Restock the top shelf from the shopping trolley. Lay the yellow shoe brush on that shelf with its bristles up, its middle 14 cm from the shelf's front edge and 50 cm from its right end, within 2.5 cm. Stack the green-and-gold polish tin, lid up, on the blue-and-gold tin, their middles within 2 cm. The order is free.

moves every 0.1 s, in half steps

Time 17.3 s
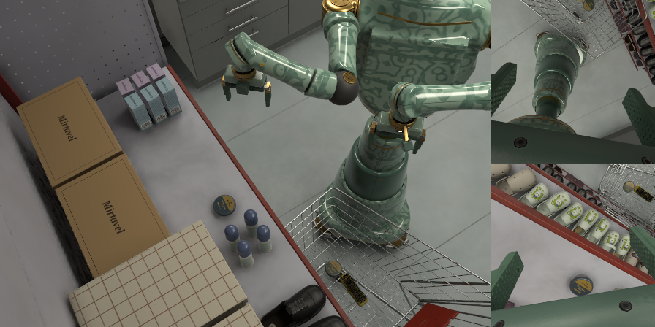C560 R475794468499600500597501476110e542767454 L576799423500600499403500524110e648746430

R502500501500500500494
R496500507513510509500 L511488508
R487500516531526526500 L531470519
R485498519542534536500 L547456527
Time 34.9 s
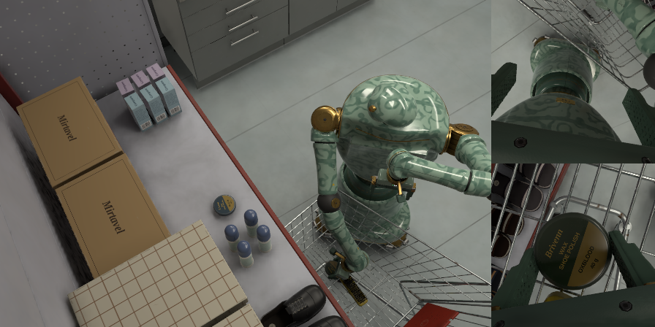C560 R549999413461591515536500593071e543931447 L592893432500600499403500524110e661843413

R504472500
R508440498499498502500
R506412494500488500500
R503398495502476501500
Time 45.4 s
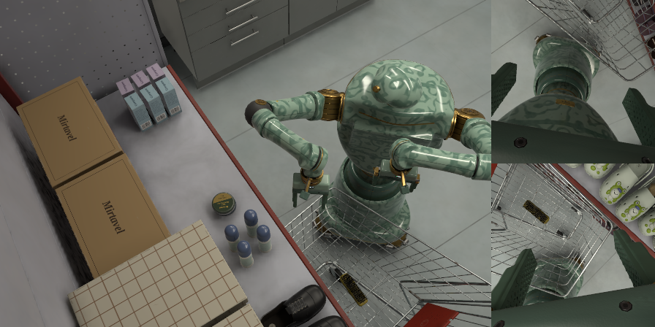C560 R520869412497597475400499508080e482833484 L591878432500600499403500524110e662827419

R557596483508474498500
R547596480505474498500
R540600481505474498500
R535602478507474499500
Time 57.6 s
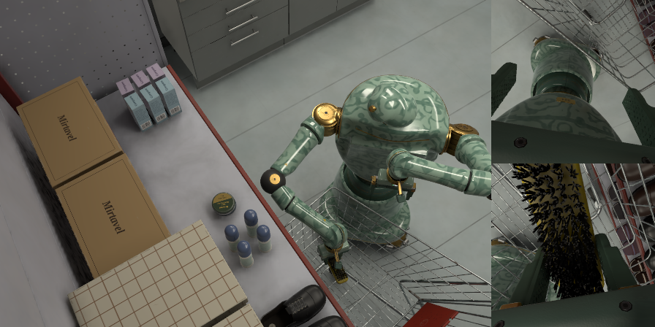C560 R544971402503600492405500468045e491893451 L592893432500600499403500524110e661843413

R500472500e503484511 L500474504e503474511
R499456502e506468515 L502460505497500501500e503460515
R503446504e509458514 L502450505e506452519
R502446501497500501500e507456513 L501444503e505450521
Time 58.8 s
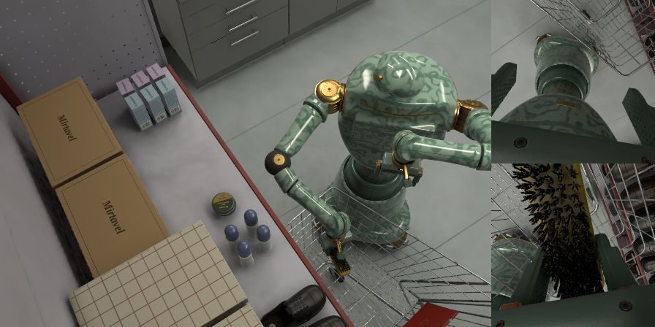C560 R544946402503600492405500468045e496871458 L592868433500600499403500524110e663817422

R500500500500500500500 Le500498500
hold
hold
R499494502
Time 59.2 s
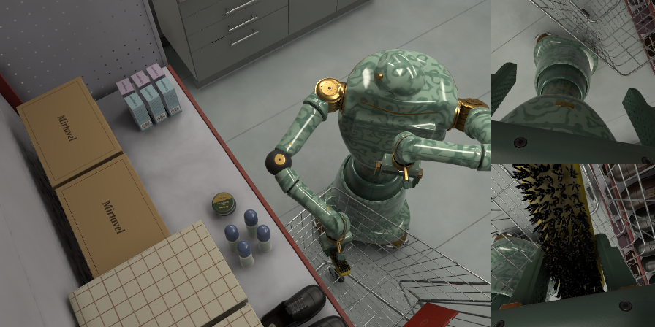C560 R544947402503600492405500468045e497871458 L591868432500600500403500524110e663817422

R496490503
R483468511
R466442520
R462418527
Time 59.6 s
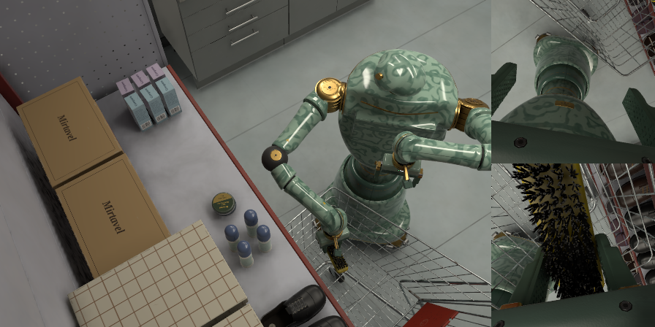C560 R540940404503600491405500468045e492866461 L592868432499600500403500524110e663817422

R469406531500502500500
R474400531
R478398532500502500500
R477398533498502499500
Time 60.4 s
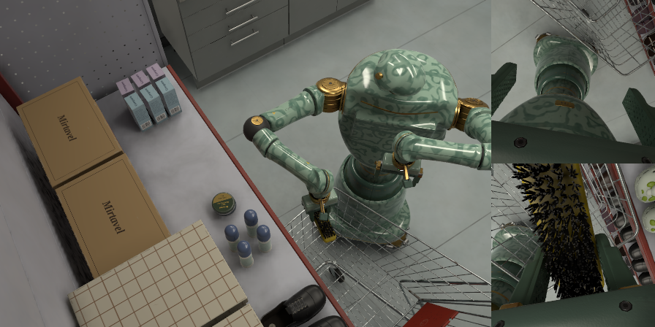C560 R528897418503599488404500473045e479845479 L592868432499600500403500524110e663817422

R465402536496506498500
R460406535496508498500
R455410537496510500500
R449412536494512499500
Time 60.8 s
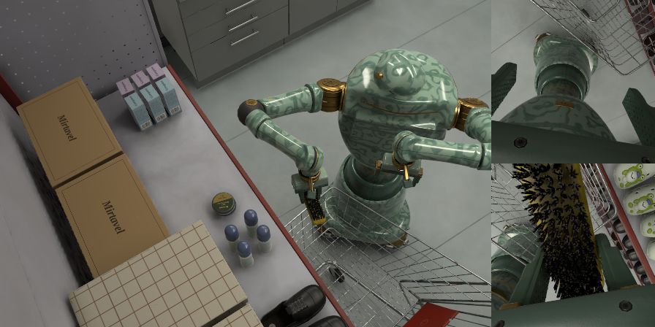C560 R520877426504599484402500478045e475837490 L592868432499600500403500524110e663817422

R443412535492514498500
R436418534493514501500
R432422534493514501500
R427428531493516501500
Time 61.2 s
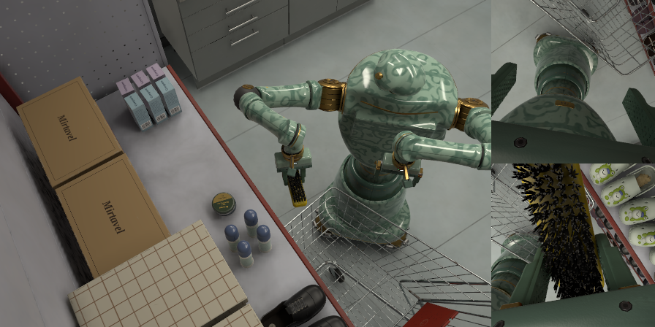C560 R506859433503597478401500489045e472834503 L592868432499600500403500524110e663817422

R421434528493518501500
R413438526494520499500
R410444524496522500500
R404450521497522501500
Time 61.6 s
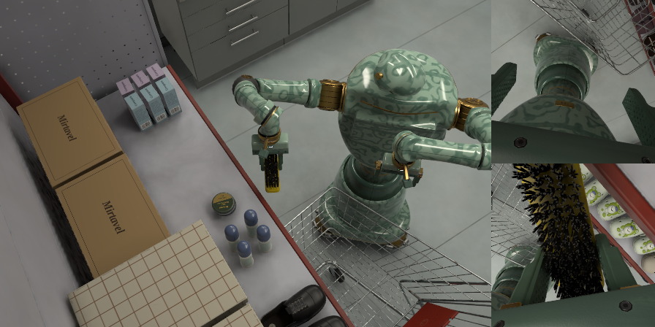C560 R487846439500596473400501503045e471832512 L592868432499600499403500524110e663817422

R401454519499522502500
R398460516502524501500
R398468513506526501500
R394476511509526500500
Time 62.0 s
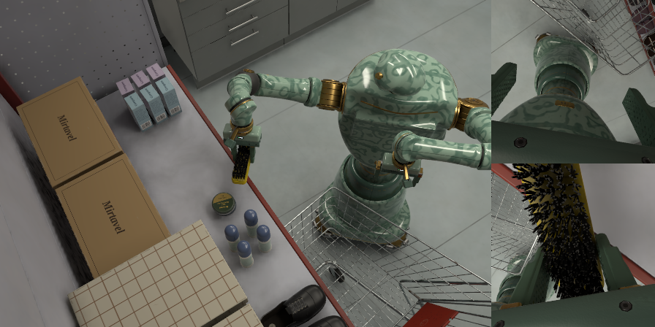C560 R465838443496597475402501521045e473828514 L592868433499600499403500524110e663817422

R394482506509526500500
R393494501512526499500
R396510498515526497500
R417536498516526495500
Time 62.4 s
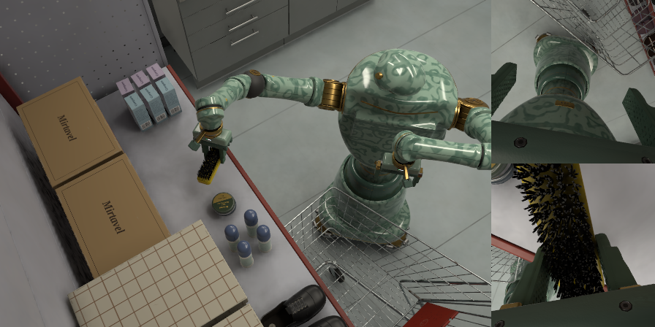C560 R442837444495599485408501539045e477820504 L592868433499600499403500524110e663817422

R440558497514524496500
R467562498507514499500
R488552501
R498538504
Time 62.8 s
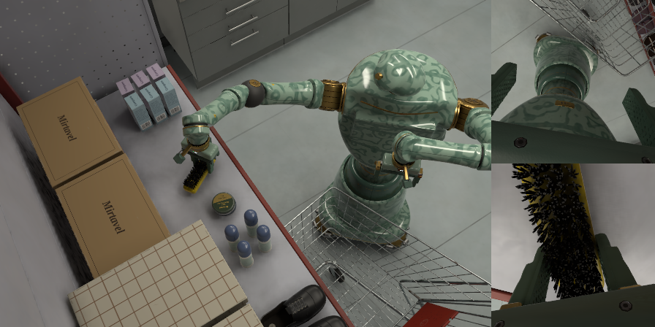C560 R434850443495600492413500549045e476826500 L591868432499600499403500524110e663817422

R501526503
R502512501
hold
hold
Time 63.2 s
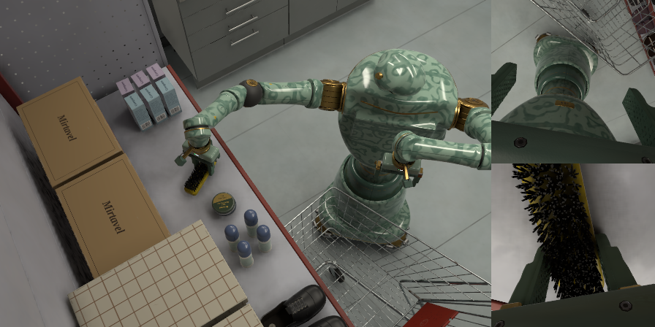C560 R434853444496600492413500549045e474828502 L592868433499600499403500524110e663817422

R502502501500500500515
hold
hold
hold
R501496498
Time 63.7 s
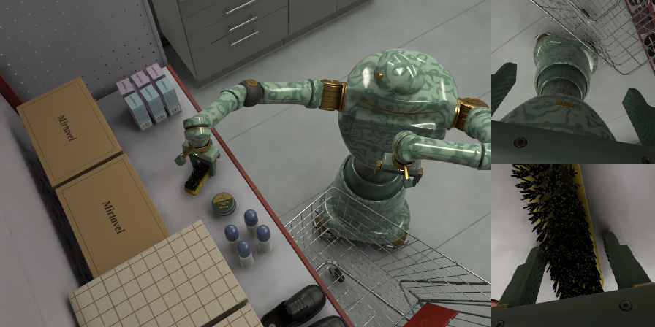C560 R434853444496600492413500549060e474828502 L592868433499600499403500524110e663817422

R503466499
R507432504
R526412503
R542408498502500501520
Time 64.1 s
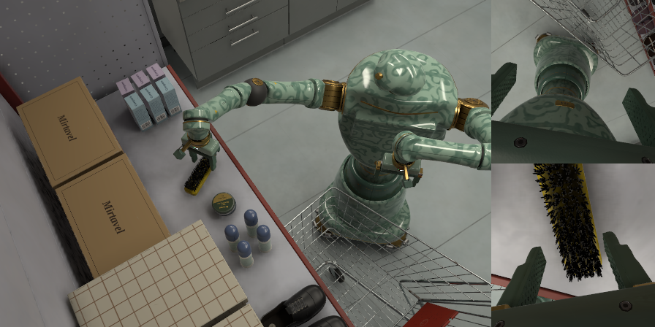C560 R436841444496600492413500549060e480820497 L592868432499600499403500524110e663817422

R549420494
R547436493
R528466499
hold
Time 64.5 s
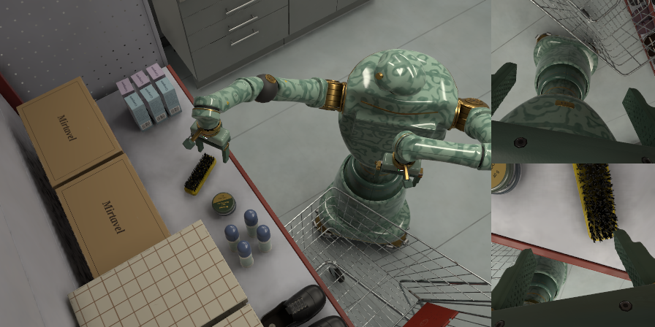C560 R445827442495600493413499549080e487811493 L592868432499600499403500524110e663817422

R499500502
hold
hold
hold
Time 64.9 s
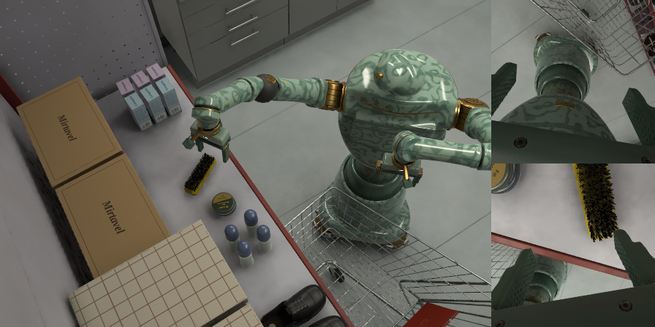C560 R445827442495600493413500549080e487811493 L592868432499600499403500524110e663817422

hold
hold
hold
hold
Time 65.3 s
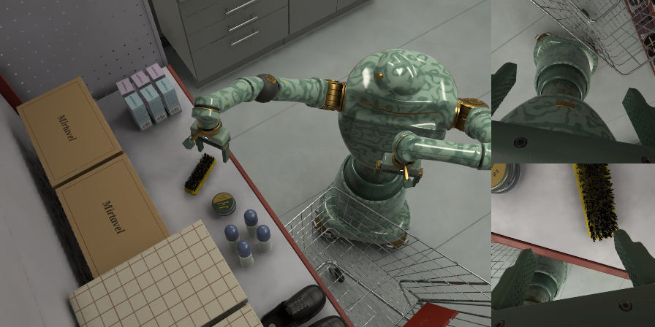C560 R445827442495600493413500549080e487811493 L592868432499600499403500524110e663817422

hold
hold
hold
hold
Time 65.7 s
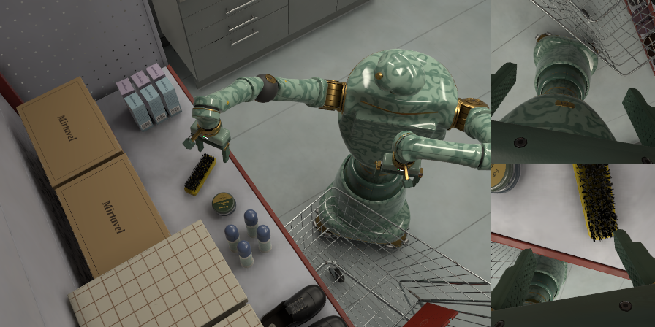C560 R445827442495600493413500549080e487811493 L592868432499600499403500524110e663817422

done
